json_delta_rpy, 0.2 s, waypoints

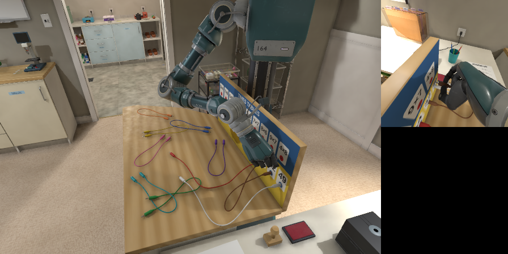R 365 49 175, -24 43 -87, 88 47 0, 1, tips 18 35 106, 19 56 108, 7 45 63, -10 43 56, -22 42 51. Base. Camera 963 -47 689, -80 -24 -55, -26 96 -4

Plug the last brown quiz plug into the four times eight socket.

{"arm": {"position": {"x": -2.6, "y": 5.8, "z": -0.2}, "rotation": {"roll": 0.0, "pitch": 0.0, "yaw": -1.4}, "grip": 0.00, "thumb": {"thumb_x": 0.6, "thumb_y": 4.4, "thumb_z": -2.1}, "index": {"index_x": 0.1, "index_y": -4.2, "index_z": -2.1}, "middle": {"middle_x": 0.0, "middle_y": -0.3, "middle_z": 0.4}, "ring": {"ring_x": -0.9, "ring_y": 0.0, "ring_z": -0.6}, "little": {"little_x": 0.5, "little_y": -0.4, "little_z": 0.4}}}
